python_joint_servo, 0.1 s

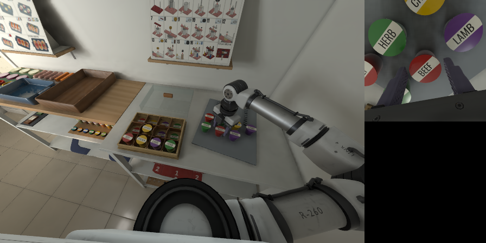R joints 83 99 -87 120 99 -88 89, 627 -163 54, 0 -1 -100, -79 -61 0, 58. Torso joints 606. Base. Camera 248 5 534, 65 4 -76, 6 -100 0
arm.servo_j([1.451, 1.728, -1.521, 2.092, 1.727, -1.539, 1.558])
arm.gripper.move(0.058)
torso.move(0.606)
base.move(0.000, 0.000, 0.000)

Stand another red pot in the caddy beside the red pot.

arm.servo_j([1.453, 1.732, -1.527, 2.094, 1.727, -1.531, 1.558])
